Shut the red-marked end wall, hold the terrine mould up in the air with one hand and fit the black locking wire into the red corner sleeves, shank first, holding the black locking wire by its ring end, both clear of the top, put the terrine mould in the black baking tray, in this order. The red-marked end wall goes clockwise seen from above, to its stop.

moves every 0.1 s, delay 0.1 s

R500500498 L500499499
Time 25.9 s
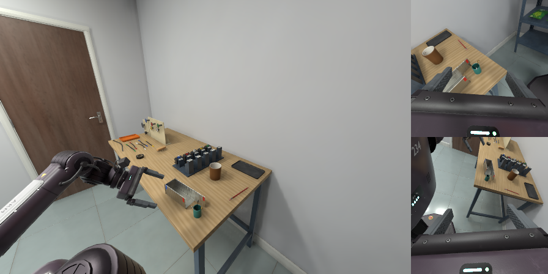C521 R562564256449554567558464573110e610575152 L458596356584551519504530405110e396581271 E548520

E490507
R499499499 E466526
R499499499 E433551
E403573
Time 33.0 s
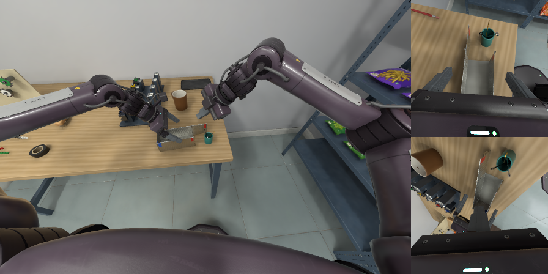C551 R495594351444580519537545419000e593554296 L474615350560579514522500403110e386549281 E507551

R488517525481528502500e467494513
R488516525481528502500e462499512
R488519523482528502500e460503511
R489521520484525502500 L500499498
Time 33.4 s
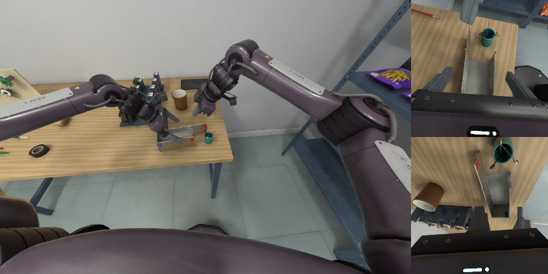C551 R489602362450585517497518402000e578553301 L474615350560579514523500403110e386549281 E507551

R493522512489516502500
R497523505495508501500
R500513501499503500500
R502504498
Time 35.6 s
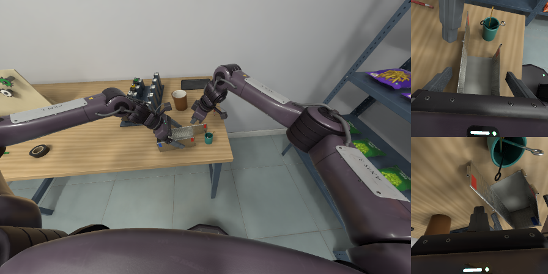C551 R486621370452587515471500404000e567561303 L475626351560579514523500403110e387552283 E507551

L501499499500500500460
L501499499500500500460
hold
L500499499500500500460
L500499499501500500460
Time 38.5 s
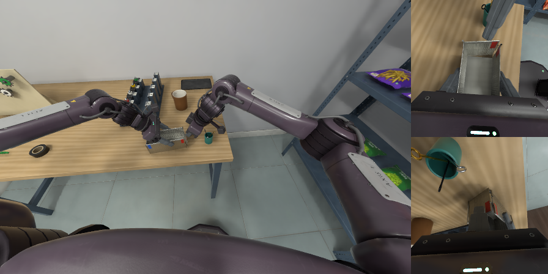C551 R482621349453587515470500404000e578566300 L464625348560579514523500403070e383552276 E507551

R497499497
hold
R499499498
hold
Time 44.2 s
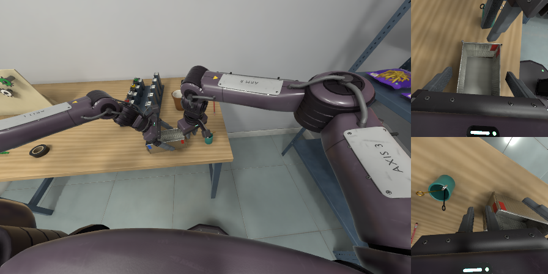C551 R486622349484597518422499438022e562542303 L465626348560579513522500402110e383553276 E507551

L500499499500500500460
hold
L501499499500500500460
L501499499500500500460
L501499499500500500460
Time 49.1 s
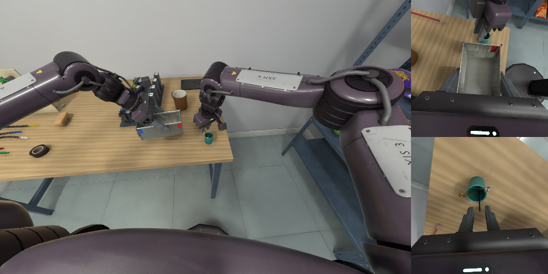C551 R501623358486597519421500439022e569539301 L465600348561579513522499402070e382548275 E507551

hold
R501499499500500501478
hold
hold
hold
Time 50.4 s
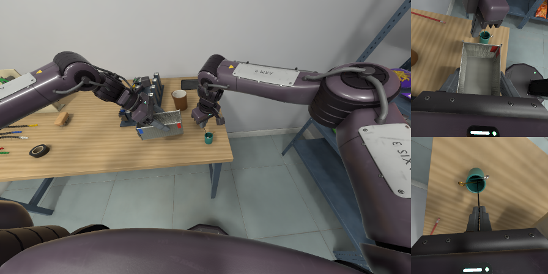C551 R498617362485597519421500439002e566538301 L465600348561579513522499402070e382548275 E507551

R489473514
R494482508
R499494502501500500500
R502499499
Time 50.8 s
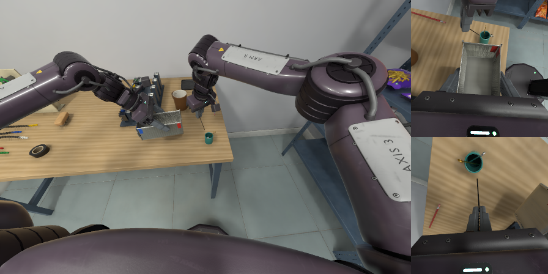C551 R495608367485597519421500439002e558534301 L465600348561578513522499402070e382548275 E507551

hold
R500497497501500501500
R494484489506500504500e518491497
R489468480511501508500 Le502496502
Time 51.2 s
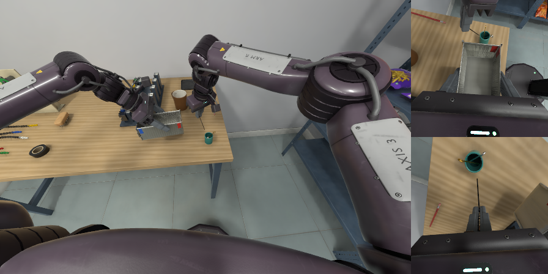C551 R494608366484596521421500439002e558534301 L465600347561579513522499402070e382548274 E507551

R487460475514502511500
R486460475514502511500 L501497498501500501500
R485462476514501511500
R485462477514501511500
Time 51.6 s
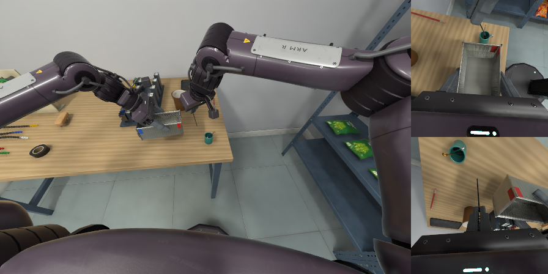C551 R488591357471586541419500441002e574528298 L465600348560579513521500402070e382547275 E507551

R485461477514501511500
R486461477514501510500e512489491
R489467479512501509500
R492476483510501507500
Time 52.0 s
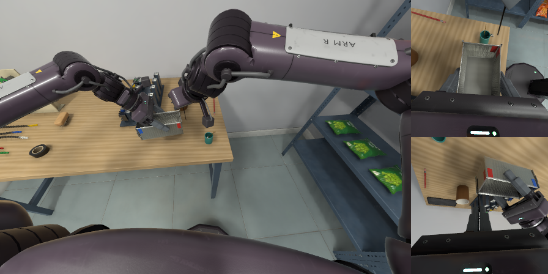C551 R481574347459570558418500443002e582523294 L464600348560579513522500402070e382547275 E507551

R495490490506501505500
R498502495
R500509498
R500510498
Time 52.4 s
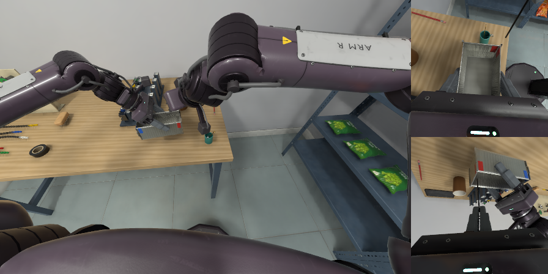C551 R479571343456563564417499444002e584523293 L465600348560579513522500402070e382547275 E507551

R501506498
R501501498501500500500
hold
R501499499
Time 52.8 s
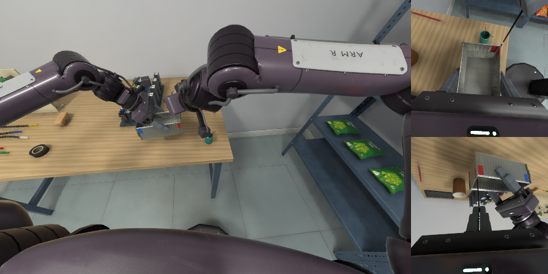C551 R479573343456563564417499444002e584524294 L465600348560579513522500402070e382547275 E507551

hold
R501502499
R500504499
R500503499
hold
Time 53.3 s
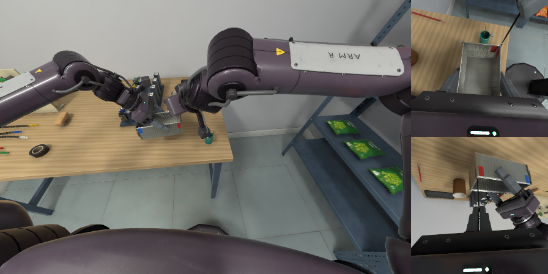C551 R479575343456563564417499444002e584525294 L464600348560579513522500402070e382547275 E507551

hold
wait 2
R501500498
R501501498
R501502498
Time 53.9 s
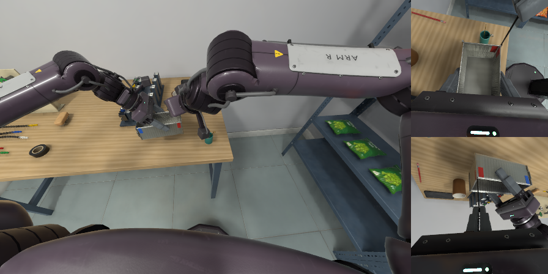C551 R479575343456563564417499444002e584525294 L465600348560579513522500402070e382547275 E507551

R501502499
R501502499
hold
hold
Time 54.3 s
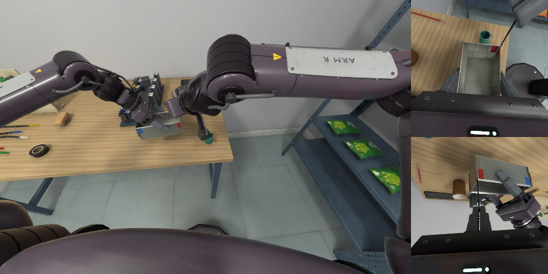C551 R479576343456563564417499444002e584526294 L464600348560579513522500402070e382547275 E507551

hold
R501503498
R501507498
R501509498501500500500e501502501
R501510498
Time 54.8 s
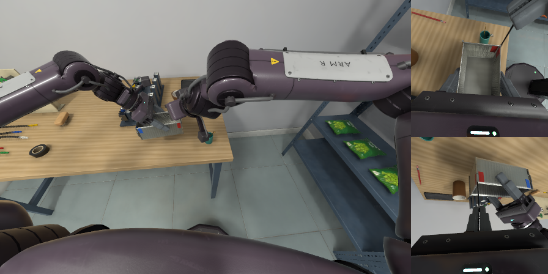C551 R479579343456563564417499444002e584527295 L465600348560579513522500402070e382547275 E507551

R501510498500500501500
R502512498500500502500
R502512499500500502500
R502511499
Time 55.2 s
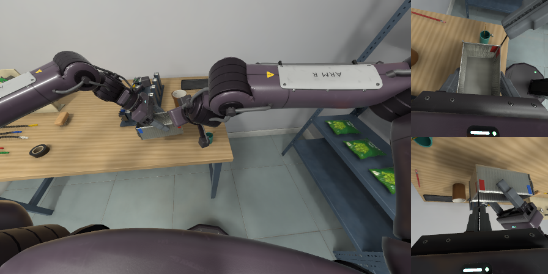C551 R479584343454561564417498444002e585529295 L465600348560579513522500402070e382547275 E507551

R501511499
R501511498
R501508498
R501507499500500499500
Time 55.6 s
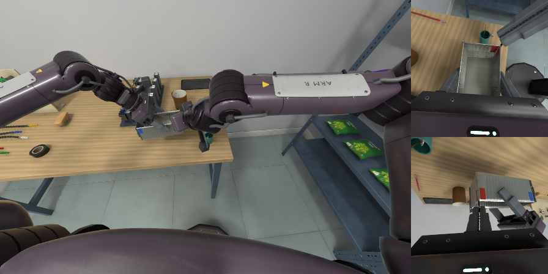C551 R479589343454561564417498444002e585532296 L465600348560579513521500402070e382547275 E507551

R501505499
R501503499
R501501498
hold
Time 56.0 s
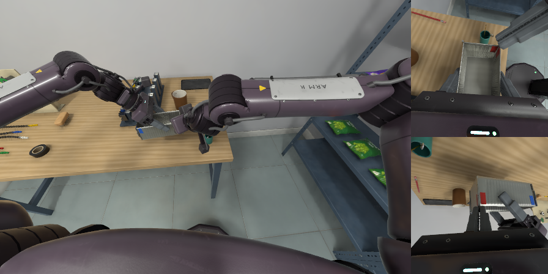C551 R479591343455562564417498444002e584533297 L465600348560579513522500402070e382547275 E507551

hold
hold
R501499499500500500514
hold
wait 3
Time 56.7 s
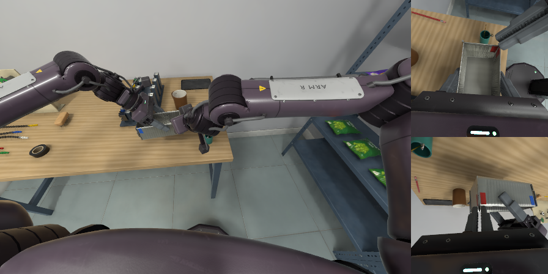C551 R479591343455562564417499444013e584533297 L465600348560579513522500402070e382547275 E507551

hold
R503494496
R509484493500500499500e504489495
R521482493499502497500e511485491
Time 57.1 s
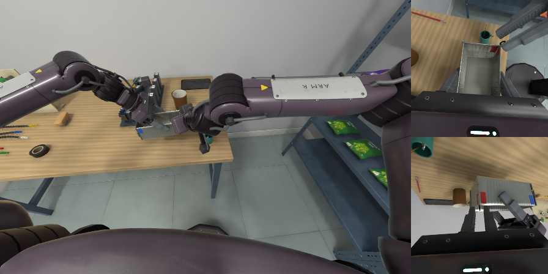C551 R480590342455562564417499444016e585533297 L465600348560579513522500402070e382547274 E507551

R537489497497504494500e518488488
R549496500495505492500e523492486
R554500503494506491500e524494485
R556502504494506490500e523496485
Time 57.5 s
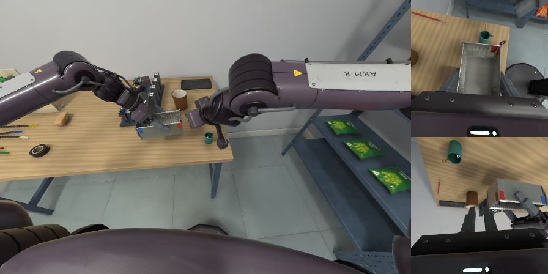C551 R497586342465569563414504449016e593527291 L465600348560579513522500402070e382547275 E507551

R556503503494506490500e521497485
R556502503494506490500e520497485 L500497498
R556501503494506490500e516498486 L501495498
R555501503494506490500e514492484 L501490499
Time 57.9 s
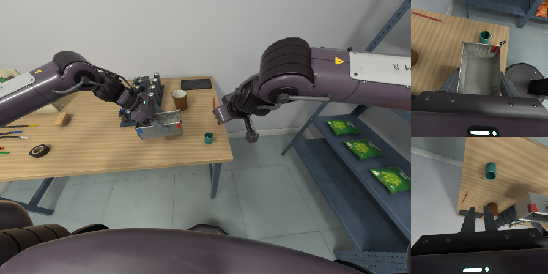C551 R521587344482579559411513456016e603526284 L464600348560579513522500402070e382547275 E507551

R556502502494506490500e511486482 L501486499
R556501503494506490500e508482481 L500486499
R556501502494506490500e505482482 L500489498
R543500501496505492500e502486487 L501493498
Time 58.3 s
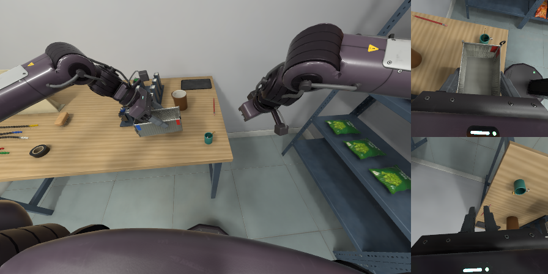C551 R545588346499585552410523462016e609520276 L464595348560579513522500402070e382546275 E507551

R520499500e499493495 L501496499
hold
hold
hold
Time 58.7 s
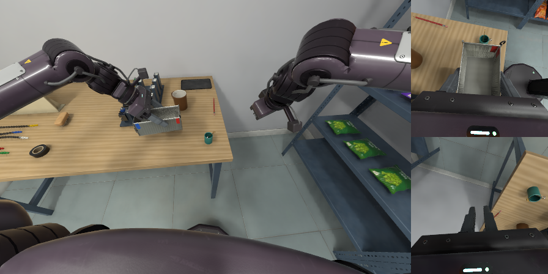C551 R553588347505586550410526464016e610516271 L464594348560579513522500402070e382545275 E507551

hold
hold
B501505495
B504512486
B506521475
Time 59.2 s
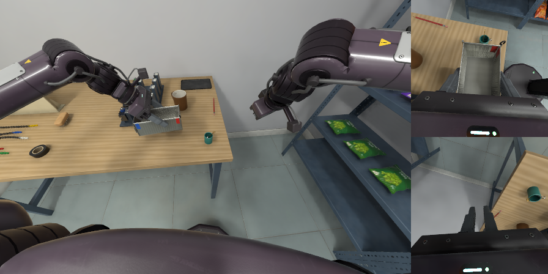C551 R553588347505586550410526464016e609516272 L464593348560579513522500402070e381545275 E507551

B509530466
B512538458
B514544450
B516549444
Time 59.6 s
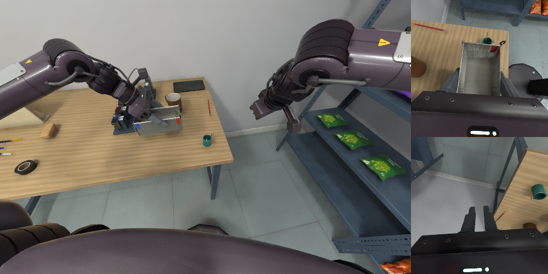C551 R553588347505586550410526464016e609516272 L464594348560579513522500402070e381545276 E507551

B517553439
B519556434
B520559432
B520559431
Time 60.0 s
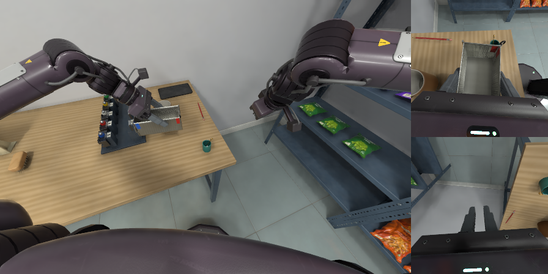C551 R553588347506586550410526464016e610516272 L464594348560579513522500402070e382545276 E507551

B520559432
B519557434
B518554438
B516549442
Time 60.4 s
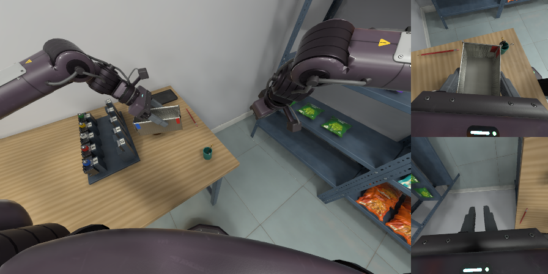C551 R553588347506586550410527464016e610516272 L464594348560579513522500402070e383545275 E507551

B514544449
B512538456
B510531465
B507522474
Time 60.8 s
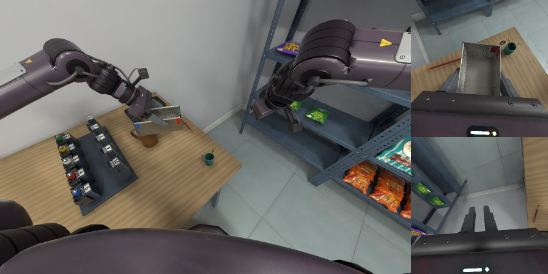C551 R554588347506586550410526464016e611516271 L465594348560579513521500402070e383545275 E507551

B504514484
hold
hold
hold
